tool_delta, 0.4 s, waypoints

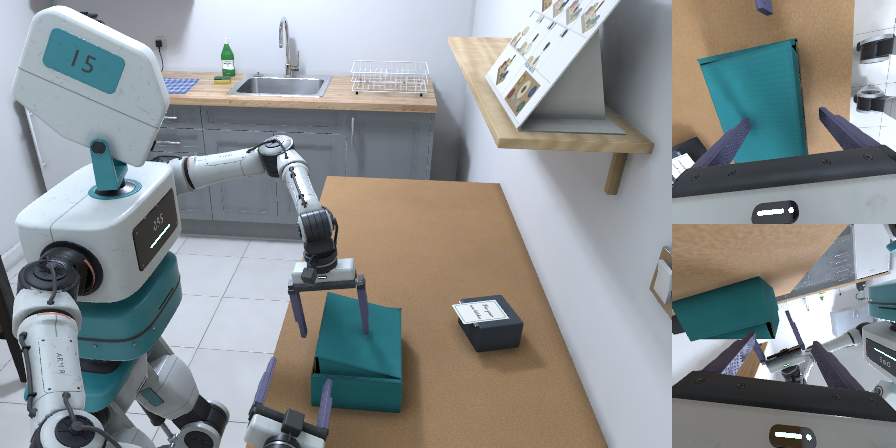R -68 748 787, 11 0 99, -92 -39 10, 105. L -1 765 953, 15 99 -1, -98 15 10, 128. Base. Camera 1673, 0 47 88, 100 0 0

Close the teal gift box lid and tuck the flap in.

R500500500500500500500 L500512508489500500500 B500500500
